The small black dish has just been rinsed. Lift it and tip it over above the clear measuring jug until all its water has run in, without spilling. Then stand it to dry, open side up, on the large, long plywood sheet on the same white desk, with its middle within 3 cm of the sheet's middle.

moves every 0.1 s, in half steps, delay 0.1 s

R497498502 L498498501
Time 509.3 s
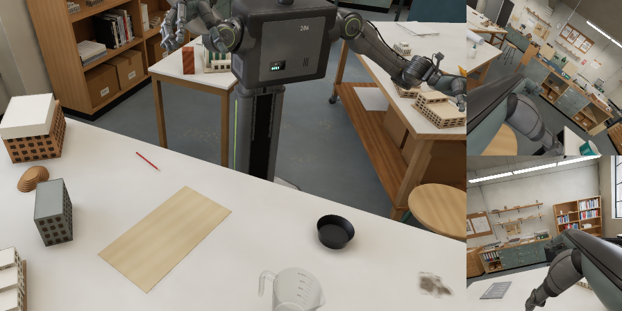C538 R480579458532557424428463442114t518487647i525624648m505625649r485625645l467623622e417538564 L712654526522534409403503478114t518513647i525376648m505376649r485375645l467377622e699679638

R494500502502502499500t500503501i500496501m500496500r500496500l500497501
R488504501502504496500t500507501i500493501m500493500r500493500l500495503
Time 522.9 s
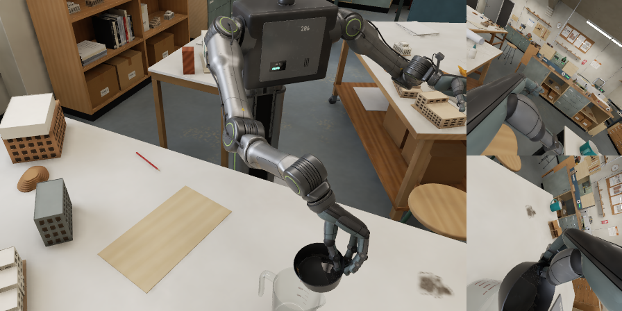C538 R566684384496587451600507505000t518548648i525564649m505561649r486556643l467561630e507656478 L712654526522535409403503478114t518513647i525376648m505376649r485375645l467377622e700679639

hold
hold
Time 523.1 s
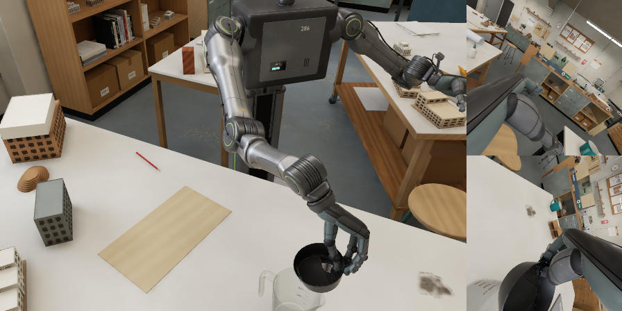C538 R566684384496587451600507505000t518548648i525564649m504561649r485556643l467561630e507656478 L712654526522535409403503478114t518513647i525376648m505376649r485375645l467377622e700679639

hold
hold
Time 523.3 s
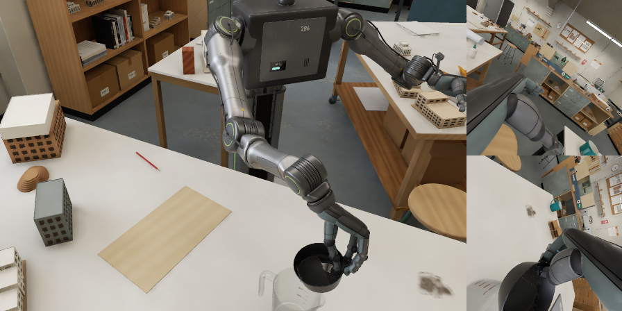C538 R566684384496587451600507505000t518548648i525564649m504561649r485556643l467561630e507656478 L712654526522535409403503478114t518513647i525376648m505376649r485375645l467377622e700679639

hold
hold
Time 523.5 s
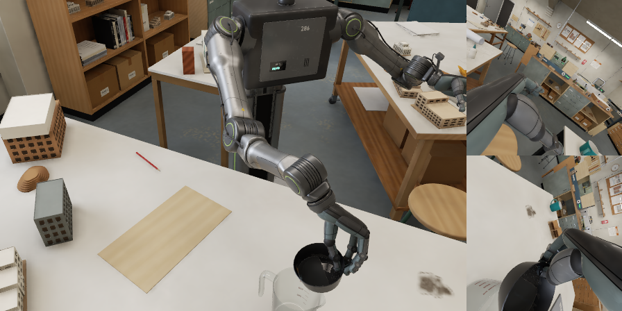C538 R566684384496587451600507505000t518548648i525564649m504561649r485556643l467561630e507656478 L712654526522535409403503478114t518513647i525376648m505376649r485375645l467377622e700679639

hold
hold
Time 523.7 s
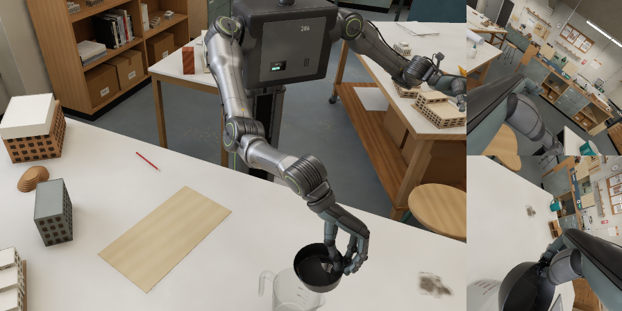C538 R566684384496587451600507505000t518548648i525564649m504561649r485556643l467561630e507656478 L712654526522535409403503478114t518513647i525376648m505376649r485375645l467377622e700679639

R497494502504502495500
R496486501507504490500
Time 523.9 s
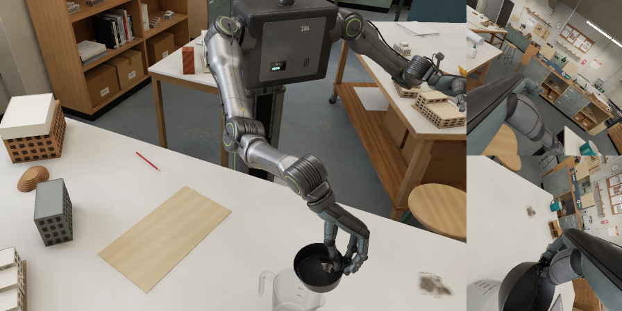C538 R566684384496587451600507505000t518548648i525564649m504561649r485556643l467561630e507656478 L712654526522535409403503478114t518513647i525376648m505376649r485375645l467377622e700679639

R494472499512506482500
R493462497516508474500
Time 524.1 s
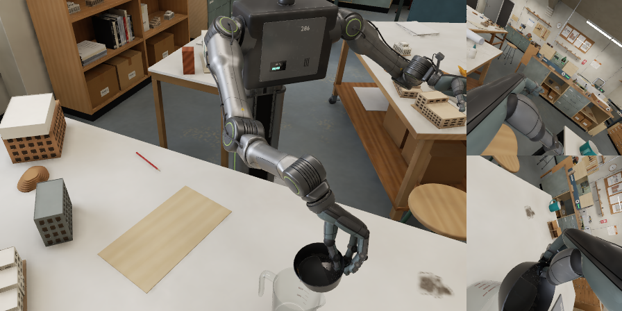C538 R566684384498588453600505504000t518548648i525564649m504561649r485556643l467561630e507655478 L712654526522535409403503478114t518513647i525376648m505376649r485375645l467377622e700679639

R490456497518510467500
R486456495520512463500
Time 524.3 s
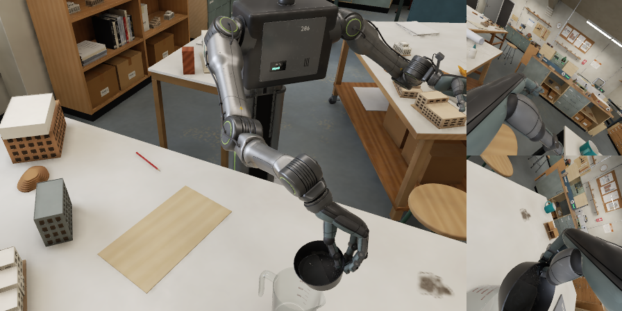C538 R566681384503590456600498502000t518548648i525564649m504561649r485556643l467561630e505653477 L712654526522535409403503478114t518513647i525376648m505376649r485375645l467377622e700679639

R486462491519514462500
R483470487517514463500
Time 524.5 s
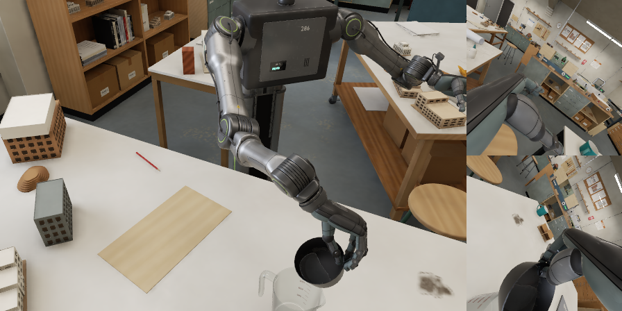C538 R565677384511592462599487498000t518548648i525564649m504561649r485556643l467561630e502651476 L712654526522535409403503478114t518513647i525376648m505376649r485375645l467377622e700679639

R484478485515512467500
R483482487513512471500
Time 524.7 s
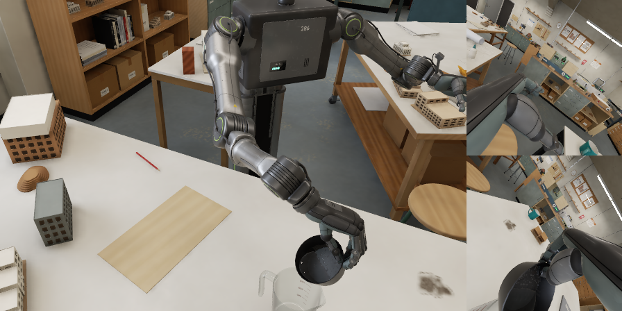C538 R565675383520592466597476492000t518548648i525564649m504561649r485556643l467561630e499650475 L712654526522535409403503478114t518513647i525376648m505376649r485375645l467377622e700679639

R483484487510510473500
R483488490508512474500
